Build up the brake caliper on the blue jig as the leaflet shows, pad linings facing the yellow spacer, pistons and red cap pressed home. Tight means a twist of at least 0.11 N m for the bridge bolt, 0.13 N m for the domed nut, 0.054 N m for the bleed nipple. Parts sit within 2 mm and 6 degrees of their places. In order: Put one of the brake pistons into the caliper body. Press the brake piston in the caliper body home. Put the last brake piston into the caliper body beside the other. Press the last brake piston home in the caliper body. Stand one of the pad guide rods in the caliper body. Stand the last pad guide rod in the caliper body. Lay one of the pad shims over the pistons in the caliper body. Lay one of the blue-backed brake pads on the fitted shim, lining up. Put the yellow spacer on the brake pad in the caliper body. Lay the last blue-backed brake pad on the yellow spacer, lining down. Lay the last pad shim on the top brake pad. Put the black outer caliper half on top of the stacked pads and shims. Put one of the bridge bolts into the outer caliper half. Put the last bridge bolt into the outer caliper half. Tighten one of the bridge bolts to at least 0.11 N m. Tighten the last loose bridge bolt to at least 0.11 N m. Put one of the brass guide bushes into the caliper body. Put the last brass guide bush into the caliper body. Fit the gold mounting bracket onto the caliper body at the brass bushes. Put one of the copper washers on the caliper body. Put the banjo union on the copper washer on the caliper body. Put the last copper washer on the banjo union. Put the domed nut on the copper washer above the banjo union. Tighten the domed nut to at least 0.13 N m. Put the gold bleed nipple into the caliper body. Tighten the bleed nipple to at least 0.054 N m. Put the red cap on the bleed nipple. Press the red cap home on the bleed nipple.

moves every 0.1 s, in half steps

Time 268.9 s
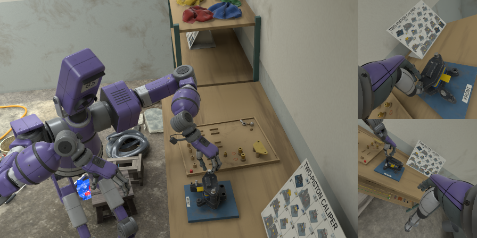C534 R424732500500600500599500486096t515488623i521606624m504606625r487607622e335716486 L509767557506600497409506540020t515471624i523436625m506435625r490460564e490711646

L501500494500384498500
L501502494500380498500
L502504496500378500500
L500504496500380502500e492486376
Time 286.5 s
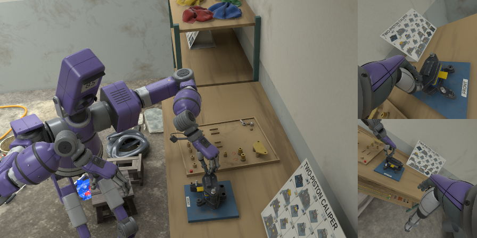C534 R424732500501600500599500486096t515488623i521606624m504606625r487607622e335716486 L509769557505600495425507566004t517464624i524446625m506443626r490459560e489719652

L502500502500568500500t499477490
L504500502500570500500t499477490i498508496m500513493r500499498
L504498502500568500500i498506497r500499498
L506500501500568500500
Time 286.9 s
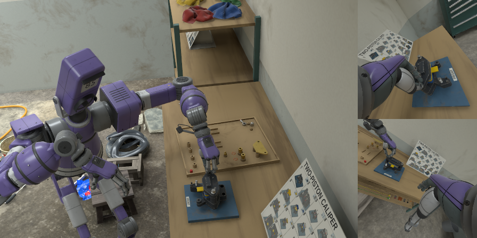C534 R424732500501600500599499486096t515488623i521606624m504606625r487607622e335716486 L509769558503600494465507593001t518462624i524449624m505443626r490458557e487730656

L506500499500568500500
L506498499500570500500t496478491i498506498r500499499
L506498499500570500500e515442470
L506498499500568500500t493479491i498508497
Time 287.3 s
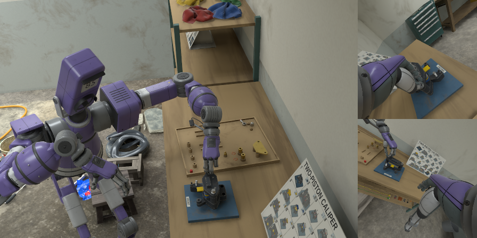C534 R424732500501600500599500486096t515488623i521606624m504606625r487607622e335716486 L509769558499600494513506599001t521461624i524447625m505444625r490457556e489722653

L506498497500568500500
L505498495500568500500t491480491
L504498496498548500500
Lt489480491i497509496
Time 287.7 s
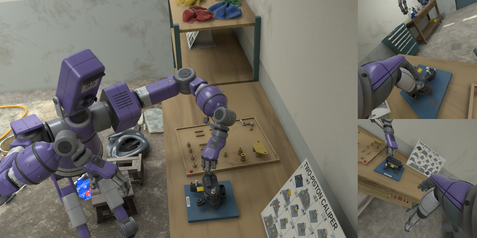C534 R424732500501600500599500486096t515488623i521606624m504606625r487607622e335716486 L509769558497600494553507584000t521461624i524447625m505445625r490457556e492713643

L504498496500504500500
hold
Lt488480491
Lt490483493i498507497m501510495
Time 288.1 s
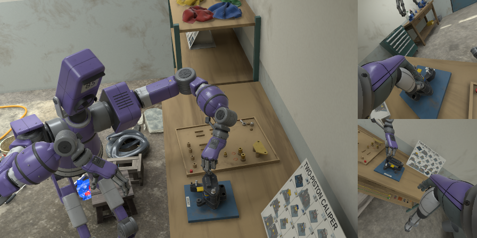C534 R424732500501600500599500486096t515488623i521606624m504606625r487607622e335716486 L509769558496600494555507583001t521461624i524447625m505445625r490457556e492713642

L504496496t495493497i499503499m501504498
L504494496500496500500t501500500i500499500m499500500
L502492498500470500500t500501500m499499500
L502492498502436500500t500501500i500498500m499498500
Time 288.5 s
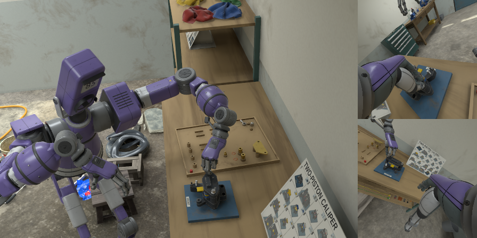C534 R424732500500600500599500486096t515488623i521606624m504606625r487607622e335716486 L510768558497600494549507587005t522464624i525445625m504443626r490457556e491714644

L500492498500414500500t499501499i499499499m500497499
L498494498500410500500t499504499i499496499m500496499
L496498498500410500500t496507500i500492500m501493500r500502505
L498498496498408500500t495506501i500492501r500503506
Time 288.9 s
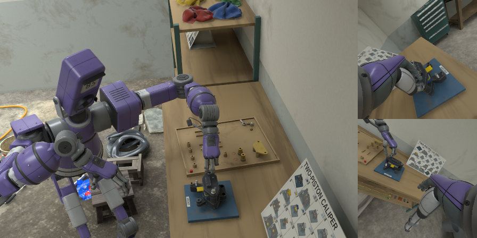C534 R424732500500600500599500486096t515488623i521606624m504606625r487607622e335716486 L509767558501600494490506599012t521467623i524440624m504439625r490457556e488728655

L500498498498404498500m502496500r500502508
L500500498500404498500t497502500m501499500r500501506
L500502498500404500500t498501500e516408464
L500502498500402500500r500500502e521396437
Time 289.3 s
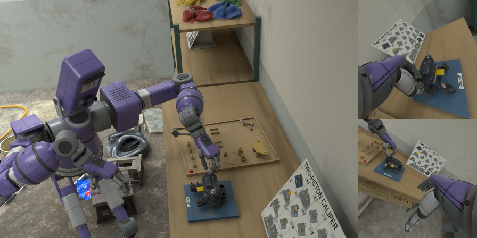C534 R424732500500600500599500486096t515488623i521606624m504606625r487607622e335716486 L509767558505600495430507571021t516471624i524435625m506435625r490460565e488722653

L498504496498408500500r500500501
L497506494498422500500
L500504496500444498500
L500502500500472500500
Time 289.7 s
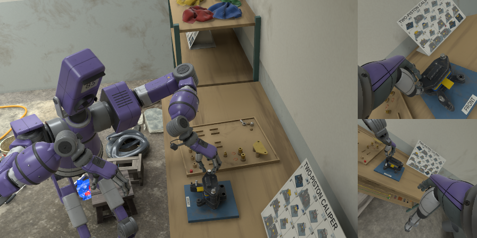C534 R424732500500600500599500486096t515488623i521606624m504606625r487607622e335716486 L509768557507600498403507523021t515472624i524435625m506435625r490460566e491705637

hold
hold
hold
L500502498t500495500i500505500m500505500
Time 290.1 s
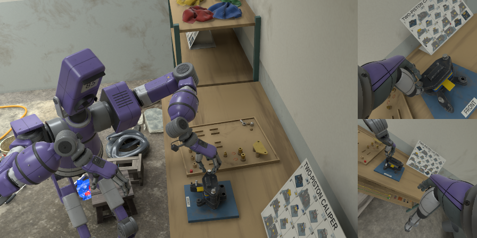C534 R424732500500600500599500486096t515488623i521606624m504606625r487607622e335716486 L509768557507600498402507520021t515472624i524435625m506435625r490460566e491704636

hold
Lt500495500i499505500m500505500
L500500500502498500500t500496500i499506500m500505500
L500500500502500500500t500496500i500505500m500500499
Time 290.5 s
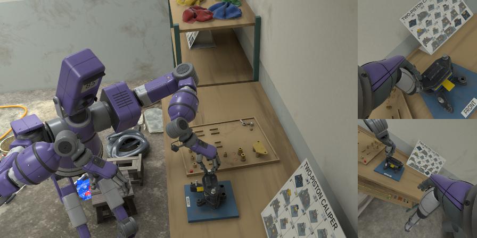C534 R424732500500600500599500486096t515488623i521606624m504606625r487607622e335716486 L509769557507600499402507520011t515466624i524441626m506440626r490460566e491703636

Lt500496500i500506500m500499499
L500502500t500501500i500506500
Lt500496499i499502499m500503499
Lt501487496i498505497m500507498r500500498
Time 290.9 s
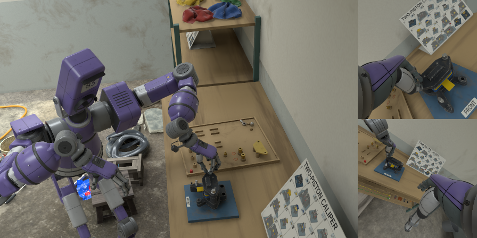C534 R424732500500600500599500486096t515488623i521606624m504606625r487607622e335716486 L509769557507600499402507520008t515466625i524446626m506439625r490460566e491703635

L500500500500504500500t501485495m500507498r500500497
L500500502500526500500t502483494i499506497m500507497
L502500502500548500500t502483494i499507498m500508497r500500497
L502500502498562500500i499508497r500500497
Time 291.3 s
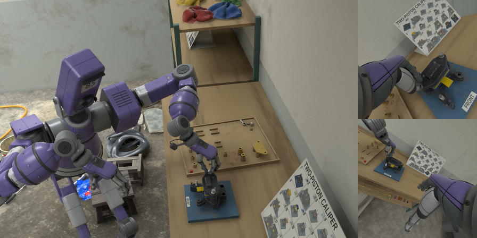C534 R424732500501600500599500486096t515488623i521606624m504606625r487607622e335716486 L509769557507600498407507536005t516463624i524446625m506441625r490460563e491708641

L502500502498564500500t500481492i498509496m499509496
L502500502500566500500t500478491i497510496r500500497
L504500502500564500500m499509496
L506498501500566500500t498479491i498507497r500499497
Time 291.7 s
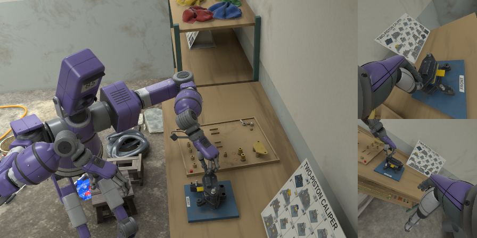C534 R424732500501600500599499486096t515488623i521606624m504606625r487607622e335716486 L509769557505600495433506574001t519461624i523448624m505442624r490460559e488723653

L506498501498566500500t497480491
L506498501498566500500
L506498499498562500500t493481491r500499499
L504498500500538500500
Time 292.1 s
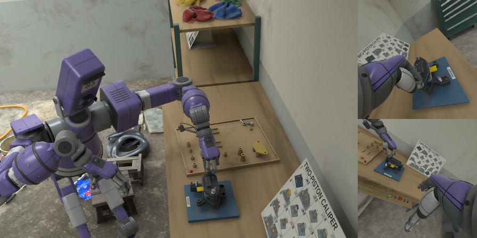C534 R424732500501600500599500486096t515488623i521606624m504606625r487607622e335716486 L509769558502600493471507596000t522460623i524447625m505444624r490459557e487730656

L504498498500516498500t490482492i498509496r500499499
Lt496480492i497510496m501508496r500499499
hold
hold
L502494500t494488495i499505498m500504498r500501502
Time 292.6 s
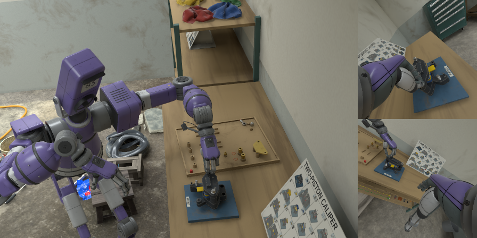C534 R424732500500600500599500486096t515488623i521606624m504606625r487607622e335716486 L509769557502600493478507597000t524459623i523446625m505444624r490457556e487729656

L502492500500494502500t492501499i500496500m501496500r500502506
L502492498500462502500t491511501i501490500m501492501r500502506
L500490498500428500500t491513501i501489500m501491501r500501506
L500492498500408498500t491512501i500490500m501493501r500501506
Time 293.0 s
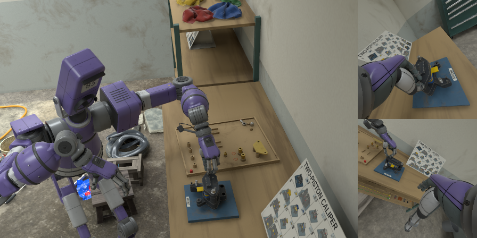C534 R424732500500600500599500486096t515488623i521606624m504606625r487607622e335716486 L509768557503600494454506589015t518468624i524438625m506437625r490459562e487729656

L500496498500402498500t495507500i500496500m500497500e519420454
L498500496500400500500t499501500
L497504494500406500500t501498500i500501500m500501500
L500506496500420498500e513418408
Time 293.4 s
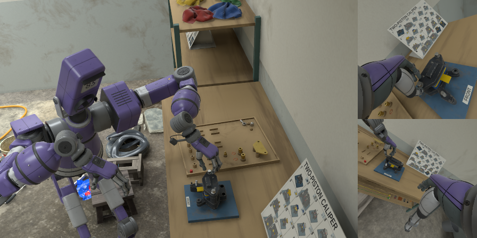C534 R424732500500600500599500486096t515488623i521606624m504606625r487607622e335716486 L509768557506600498408506540023t514473624i524434625m506434625r490460566e491710643

L500506498500452498500
hold
hold
hold
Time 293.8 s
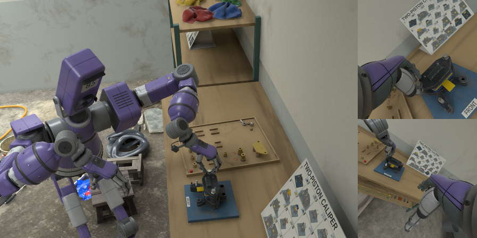C534 R424732500500600500599500486096t515488623i521606624m504606625r487607622e335716486 L509769557507600499402507520021t515471624i524435625m506435625r490460566e492705636

L498482500500500502500t500501500i500499500m500499500
L500466498500498502500
L501462490500494500500
L502472480500486500500
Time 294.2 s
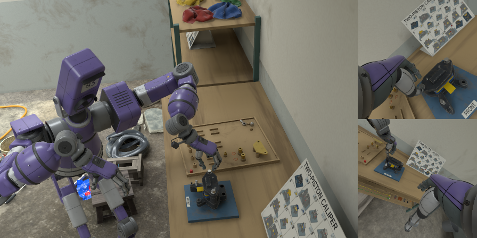C534 R424732500500600500599500486096t515488623i521606624m504606625r487607622e335716486 L509763556507600499402507518023t514472624i524434625m506434625r490460566e491702635

L503486459500474500500
L503500441500464500500
L504506427500454500500
L505508421500450500500
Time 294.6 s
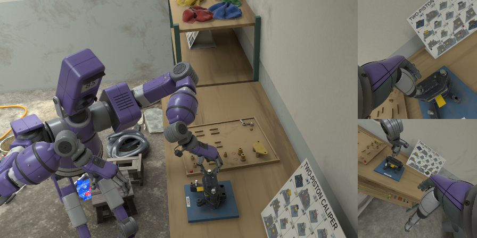C534 R424732500500600500599500486096t515488623i521606624m504606625r487607622e335716486 L510762546506600501400507494023t514472624i524434625m506434625r490460566e490693616

L505506419500448500500e485508369
L503506425500452500500e485526387
L501506443498464500500e486526417
L502504464498478498500e490518449
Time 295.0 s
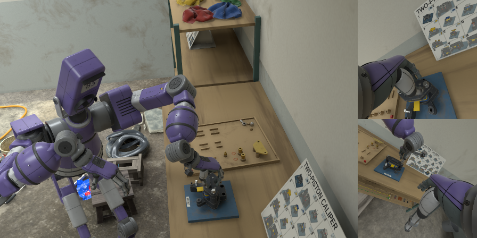C534 R424732499500600500599500486096t515488623i521606624m504606625r487607622e335716486 L510764530505600503408506461023t514472624i524434625m506434625r490460566e486696592

L502500482500488498500e497516474
L501500492500494500500e501512490
L502502498e502508498
L502500498e502506498
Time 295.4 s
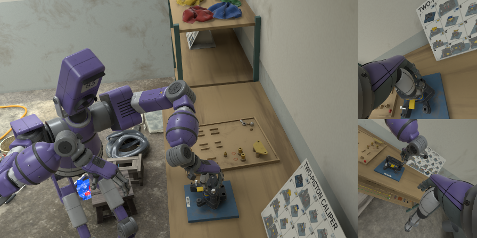C534 R424732500500600500599500486096t515488623i521606624m504606625r487607622e335716486 L511764528505600503411506456023t514472624i524434625m506434625r490460566e486699588

Le500500500
hold
hold
hold
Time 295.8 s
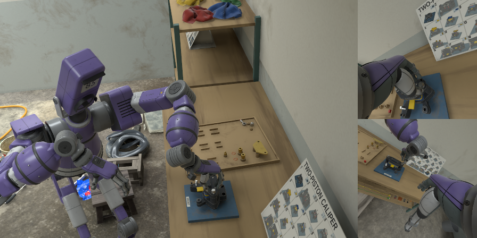C534 R424732500500600500599500486096t515488623i521606624m504606625r487607622e335716486 L511764528506600503410506456023t514472624i524434625m506434625r490460566e486699588

L500508502
L500518502
L502524504500500498500
L502522502
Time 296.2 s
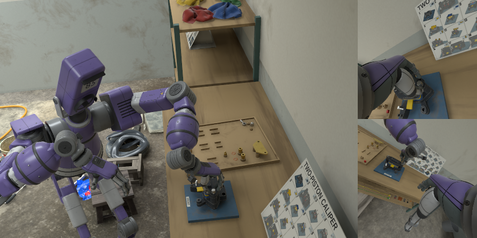C534 R424732500500600500599500486096t515488623i521606624m504606625r487607622e335716486 L511767528506600503411507456023t514472624i524434625m506434625r490460566e486700588

hold
L500504500
L500500500
hold
Lt501497500i500501500m500503500
Lt501495500i500503500m500505500
L500502500502502500500
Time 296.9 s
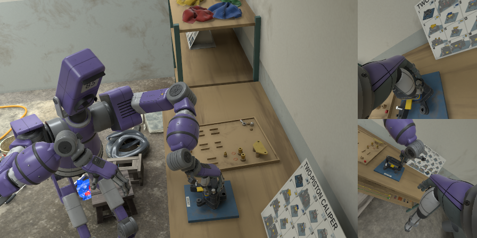C534 R424732500500600500599500486096t515488623i521606624m504606625r487607622e335716486 L511768528506600503411507456019t515470624i524435625m506436625r490460566e487701588

L500502500502500500500t500496500i500504500m500505500
L500500500500498500500t500496500i500504500m500505500
Lm500505500
L500500500500508500500t500496500i500504500m500500499
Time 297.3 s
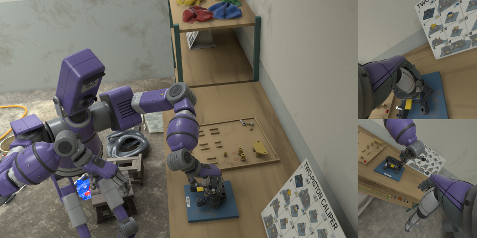C534 R424732500500600500599500486096t515488623i521606624m504606625r487607622e335716486 L511768528506600503411507456011t515466624i524440625m507441626r490460566e487701588

L500500500500546500500t500501500i500504500m500499499
L500500502500584502500i500504500
L498500504500604502500t500494498i499501499m499506498r500500499
L498502504500610500500t501484495i499503498m499509497r500500497e532520619
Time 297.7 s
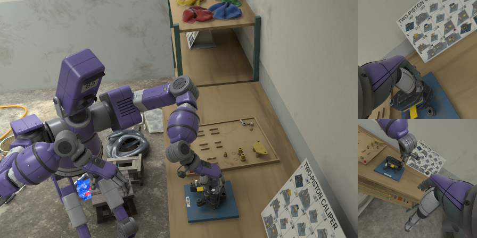C534 R424732500501600500599500486096t515488623i521606624m504606625r487607622e335716486 L511768528507600500400507503010t515467624i524442625m506441625r490460566e490699601

L500502504498612500500t502478492i498507497m499511496
L502500504498610502500t501481493i498509497r500500497
L502500502500602500500r500500497
L502500502500590500500i498507497r500500497
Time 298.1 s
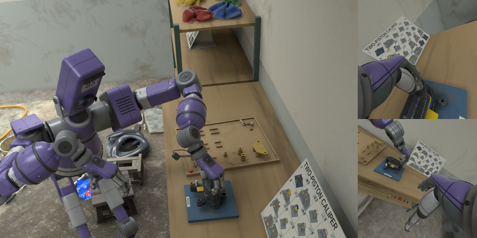C534 R424732500501600500599500486096t515488623i521606624m504606625r487607622e335716486 L511769529505600496430506572005t517462624i523442625m505443625r490460563e494706623

L502500502500582502500i499507497r500500497
L502500500498576502500r500500497
L502500500498574500500
L502500500500572500500r500499497
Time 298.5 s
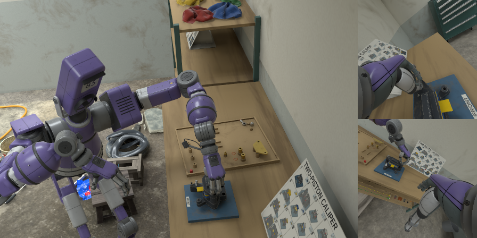C534 R424732500500600500599500486096t515488623i521606624m504606625r487607622e335716486 L511769529501600494478506597005t517462624i524442624m505443625r490460559e495710628

L504500498500578500500e512546479
L504500498500580500500
L502500500500590500500t499482493r500499499e511540440
L502500498500602500500
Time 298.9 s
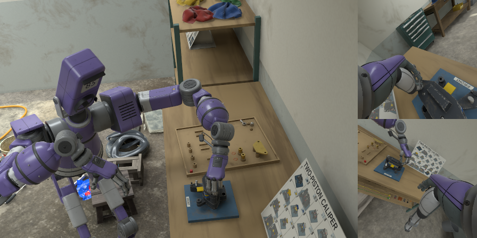C534 R424732500500600500599500486096t515488623i521606624m504606625r487607622e335716486 L512769529498600494534506594004t518462624i524442624m505444625r490459557e497717621

L502500498500606502500
L502500496500608500500t498483493r500498499
L500500496500584500500
L498500498500546500500
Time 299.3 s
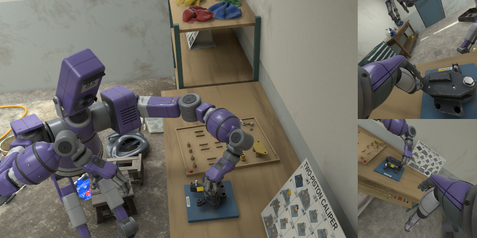C534 R424732500500600500599500486096t515488623i521606624m504606625r487607622e335716486 L512769529494600496586507550004t519462624i524442624m505444625r490457556e495721597

L498500498502516500500
hold
Lt496485495i498507498m500507497
Lt496484493m500508496
L498498500t498491497i499504499m500504498
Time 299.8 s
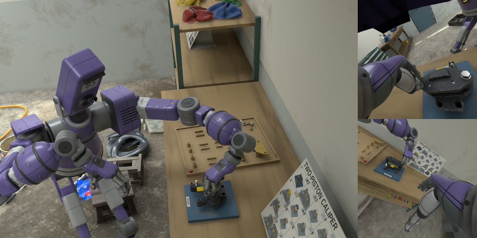C534 R424732500500600500599500486096t515488623i521606624m504606625r487607622e335716486 L512769529494600496589507544004t519462624i524442625m505444625r490456556e493721594

L498496500t500499500i500501500m500501500
L498494500502482500500t500501500i500499500m500499500
L498492500502444500500t500501500i500498500m500498500
L498492502502414500500t500501499i500498499m500497499
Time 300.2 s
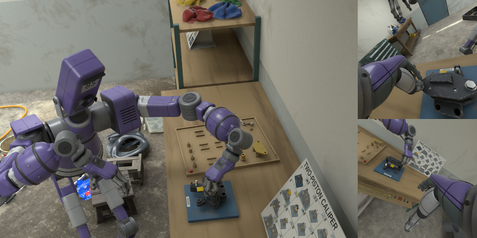C534 R424732499500600500599500486096t515488623i521606624m504606625r487607622e335716486 L512768529495600496576506565009t519465624i524439625m505443625r490456556e495720601

L496494504500400500500t500501499i500498499m500496500
L496498502500394500500t499505500i500495500m500494501r500502503
L496500502498402500500t497506500m501495501r500501505
L496500500498416498500i500497501r500501505
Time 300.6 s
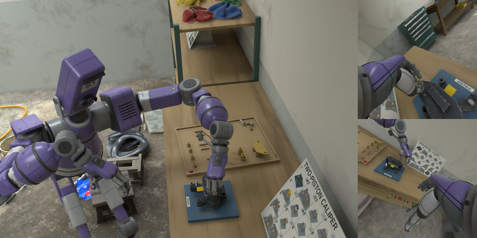C534 R424732500501600500599500486096t515488623i521606624m504606625r487607622e335716486 L512767529499600494516506599020t517470624i524435625m506437625r490458559e496716623

L496500500498422498500t497502500i500500501m501498500r500501506
L496500500498426500500r500501505
L498500500500426502500r500501504
L500500498500424500500r500501503e497480492
